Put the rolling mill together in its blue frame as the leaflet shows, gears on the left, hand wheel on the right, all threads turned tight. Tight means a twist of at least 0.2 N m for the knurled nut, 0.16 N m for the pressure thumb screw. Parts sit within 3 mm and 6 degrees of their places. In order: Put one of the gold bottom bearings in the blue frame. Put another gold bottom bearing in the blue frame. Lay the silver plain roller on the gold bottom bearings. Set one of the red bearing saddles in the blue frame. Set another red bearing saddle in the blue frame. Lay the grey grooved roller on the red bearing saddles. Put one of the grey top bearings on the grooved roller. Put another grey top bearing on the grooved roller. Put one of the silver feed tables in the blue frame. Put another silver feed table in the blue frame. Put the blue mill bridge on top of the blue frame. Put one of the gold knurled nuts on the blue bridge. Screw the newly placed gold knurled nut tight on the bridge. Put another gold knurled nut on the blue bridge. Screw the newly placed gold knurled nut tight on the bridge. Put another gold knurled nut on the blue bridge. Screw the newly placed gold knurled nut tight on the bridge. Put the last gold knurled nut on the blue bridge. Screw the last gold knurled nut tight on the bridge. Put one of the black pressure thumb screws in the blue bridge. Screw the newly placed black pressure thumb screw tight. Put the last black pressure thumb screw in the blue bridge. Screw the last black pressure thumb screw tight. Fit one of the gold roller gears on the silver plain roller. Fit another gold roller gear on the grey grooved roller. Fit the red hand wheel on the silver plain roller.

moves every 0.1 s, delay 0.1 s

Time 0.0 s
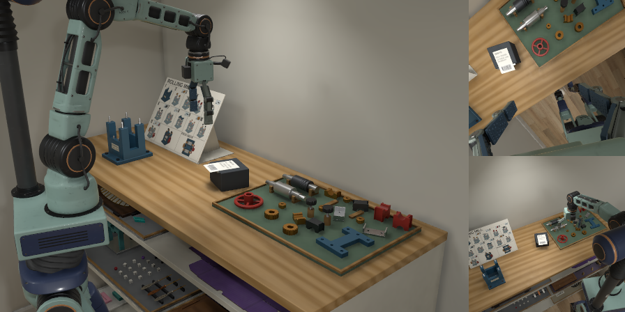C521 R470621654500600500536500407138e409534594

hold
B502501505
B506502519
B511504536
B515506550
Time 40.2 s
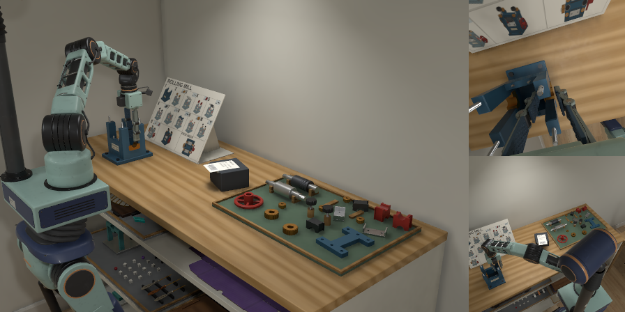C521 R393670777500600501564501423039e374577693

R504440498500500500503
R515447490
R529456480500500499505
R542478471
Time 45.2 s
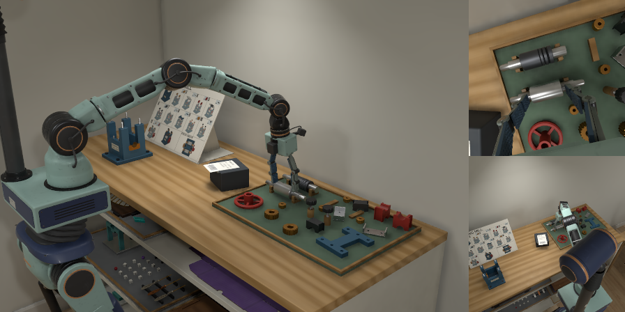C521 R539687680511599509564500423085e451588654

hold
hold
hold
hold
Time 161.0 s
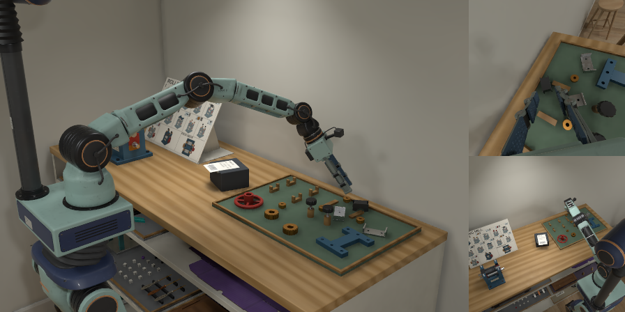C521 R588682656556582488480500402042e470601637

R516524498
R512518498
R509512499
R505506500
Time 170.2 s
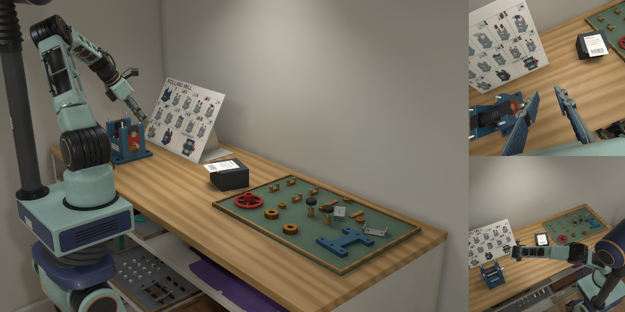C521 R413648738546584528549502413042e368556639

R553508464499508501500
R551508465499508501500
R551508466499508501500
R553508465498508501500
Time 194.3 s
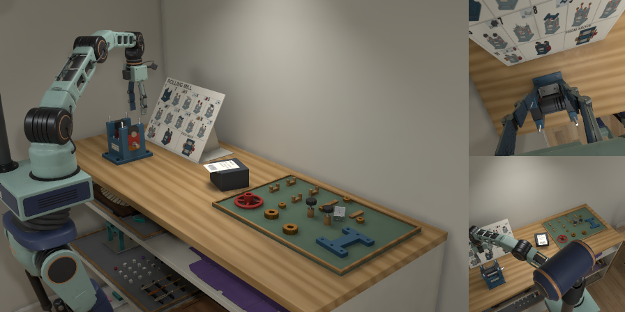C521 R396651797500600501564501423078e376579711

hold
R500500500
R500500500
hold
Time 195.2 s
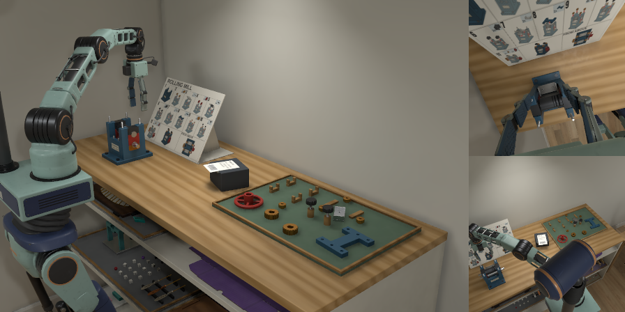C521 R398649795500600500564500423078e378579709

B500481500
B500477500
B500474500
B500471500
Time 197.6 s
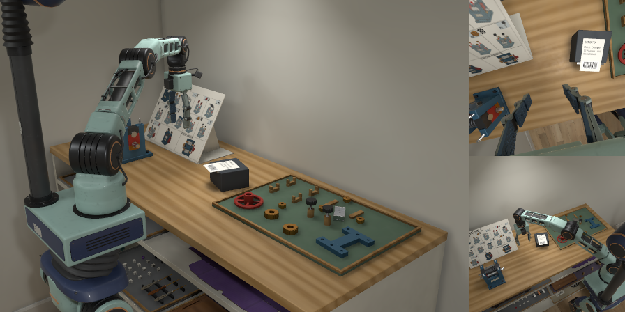C521 R446649737500600501564501423078e426579651

hold
hold
hold
R506501495500501500500
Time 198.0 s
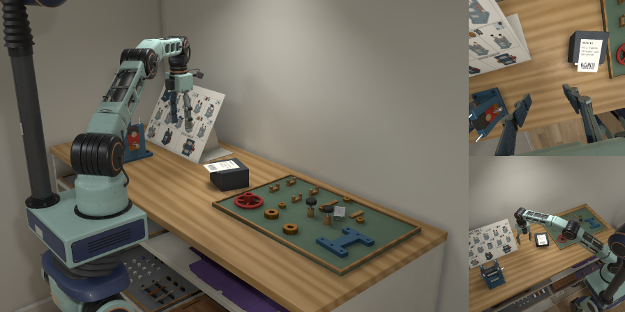C521 R446649736500600501564500423078e426579651

R515503489500503500500
R528505481500506499500
R538508474500508498500
R546509467499509498500
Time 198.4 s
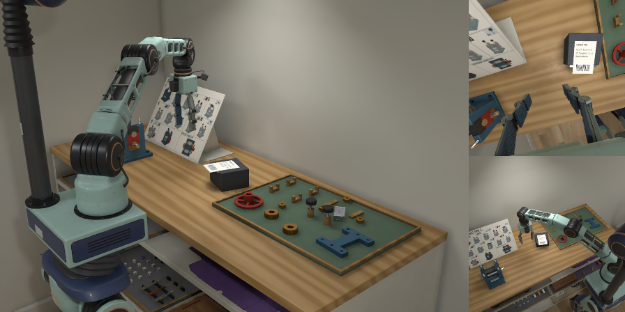C521 R455651730501600501559500419078e430572645

R549509464499510498500
R550510464500510498500
R549510465500510498500
R549510465500510498500
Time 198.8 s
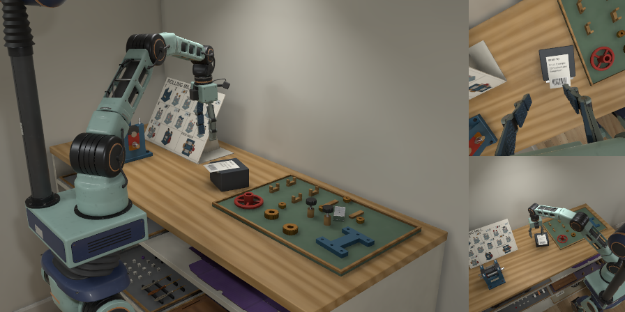C521 R476656715504600500546498411078e437565638

R550511465499510498500
R550511465499510498500
R550511465500510498500
R550510464500510498500
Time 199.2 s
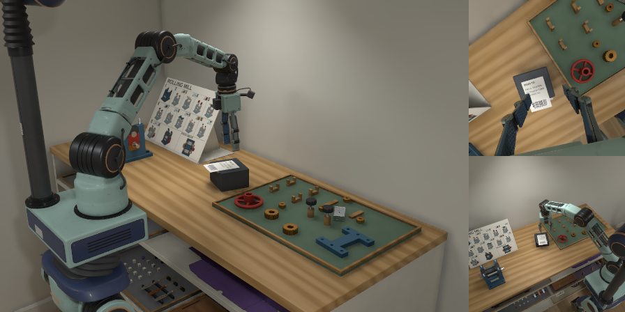C521 R498661700506600499532497405078e445564633

R548510465500510498500
R549511465500511497500
R550511464500511497503
R549510465501510498500
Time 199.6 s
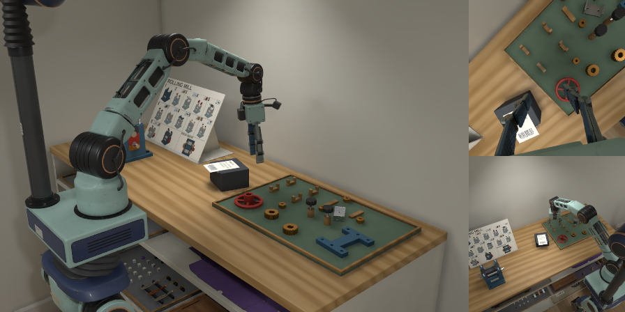C521 R520665684509600498516496401079e455567629

R549510465501509498500
R550510466500510497500
R549511465500510497500
R549511465501510497500
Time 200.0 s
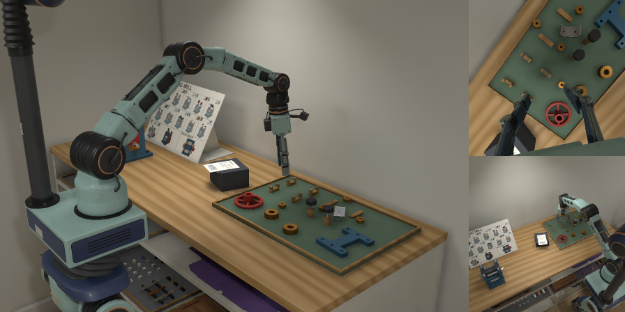C521 R542670669511599497500497400081e466574625

R550510465501510497500
R549511465501510497500
R547511467501509497500
R540509472501508497500
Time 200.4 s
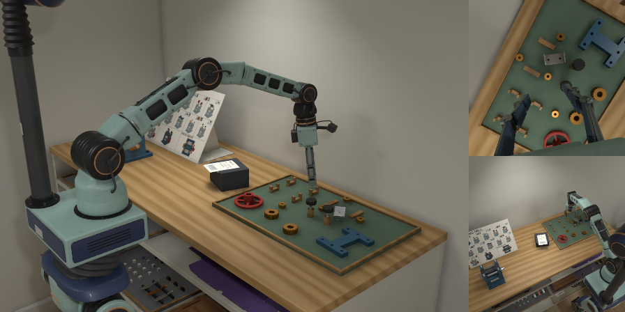C521 R561674655514599496487498401081e476582620

R534507477501507498500
R525505483501505498500
R517504488500503498500
R510502494500502499500
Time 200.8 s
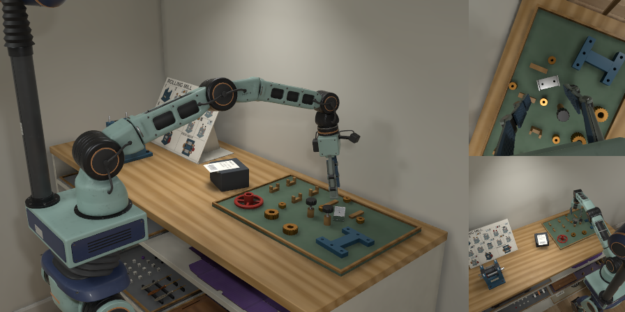C521 R576677644516599496476500403081e485594615

R506501497
hold
hold
R500500500
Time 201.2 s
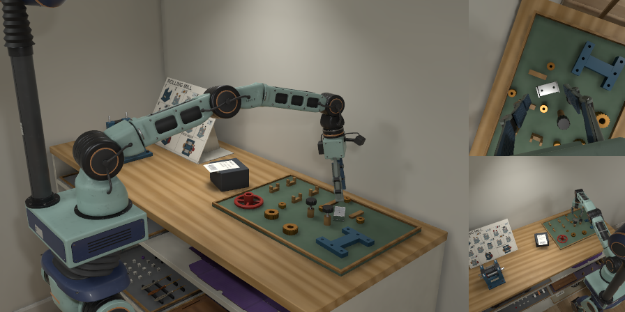C521 R579678642516599496475500403081e487599613

hold
hold
hold
R501506500
R502514499
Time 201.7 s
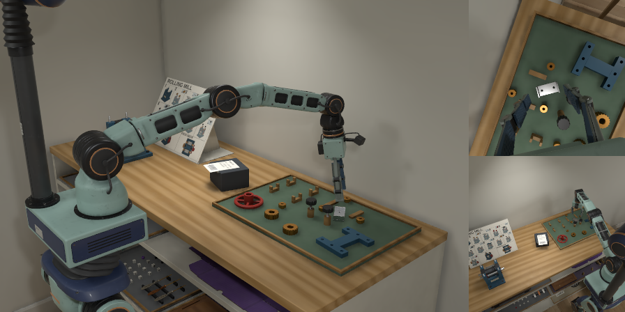C521 R579679642517599496475500403081e487599613

R503523499
R504527499501500499500
R504527499
R504525498
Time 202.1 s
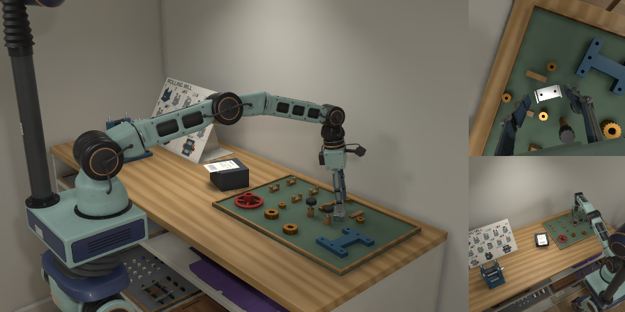C521 R581690642517598496475501403081e489605613

R504520499
R502513500
R500506500
hold
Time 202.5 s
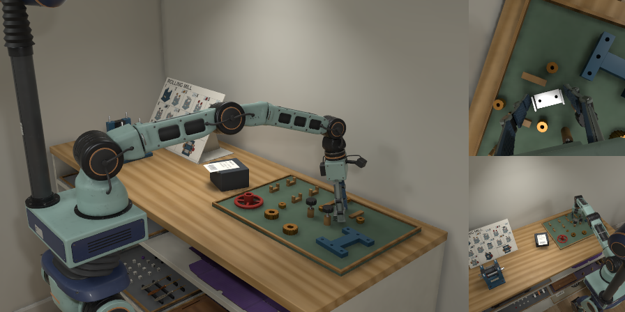C521 R582696642517598496475501403081e490610613

hold
R500500501500500500476
hold
R500500500
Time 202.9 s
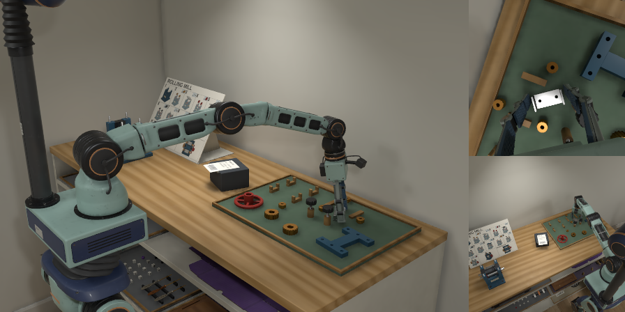C521 R582696642517598496475501403077e490610613

hold
hold
hold
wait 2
R500492500
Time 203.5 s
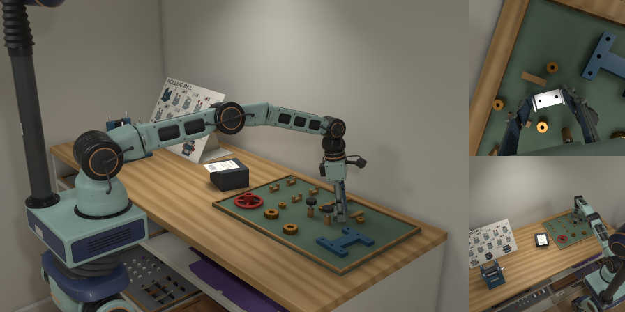C521 R582696642517598496475501403067e490610613

R500482500
R499465501
R498453500
R493445497
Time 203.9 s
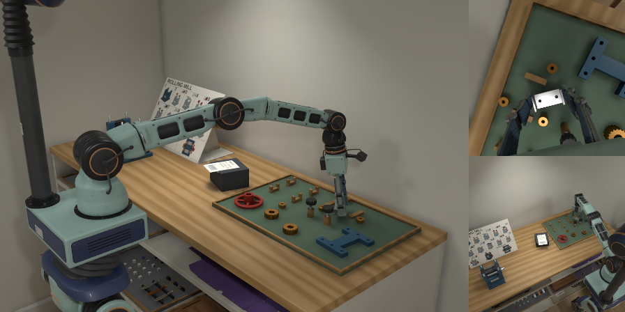C521 R582685642518598496475501403067e488602612

R485449493
R475466490
R469487488
R475500490
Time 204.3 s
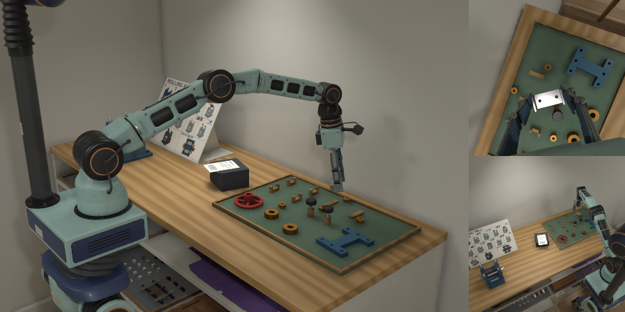C521 R574668639518598497475501403067e479579612

R485502493
R494502497
hold
hold
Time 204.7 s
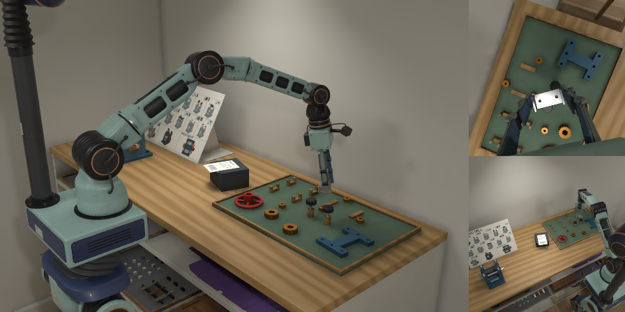C521 R568668636517598496475501403067e476575612

R500500499 B500501500
B500505500
B500511500
B500518500
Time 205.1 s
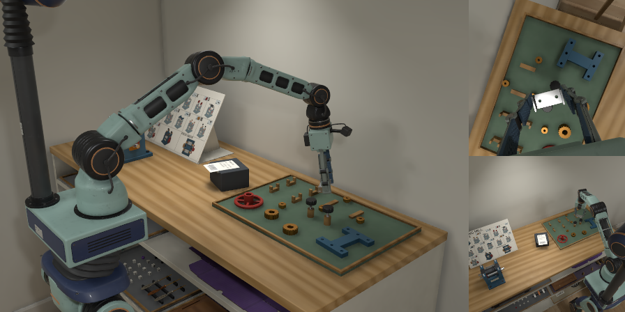C521 R568669636517598496475501403067e476575613

B500523500
B500528500
B500531500
B500533500
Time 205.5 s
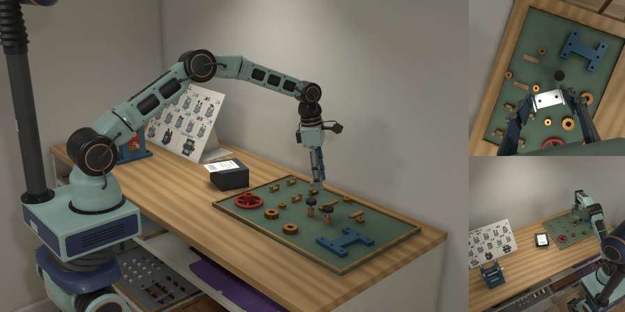C521 R561668644517598496475501403067e470575620

B500534500
B500535500
B500534500
B500531500
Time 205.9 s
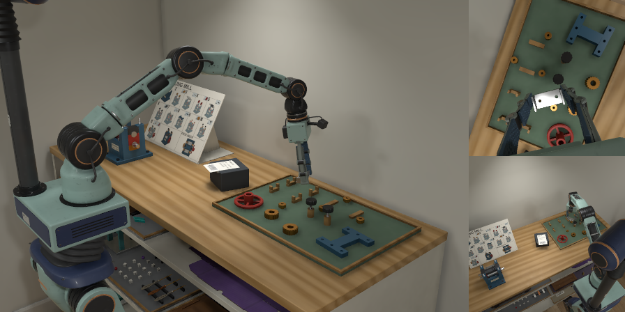C521 R551668657517598496475501403067e458575635

B500528500
B501525499
B501520499
B500514500
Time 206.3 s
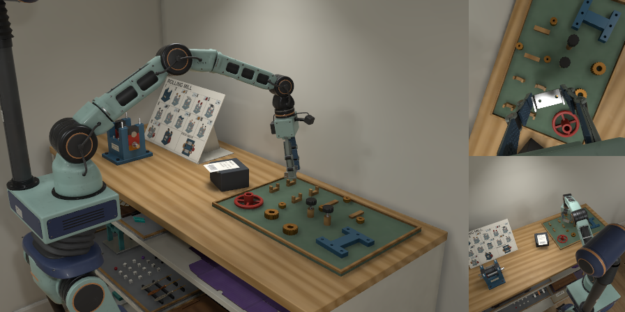C521 R543668667517598496475501403067e451575643

B499508501
hold
hold
hold
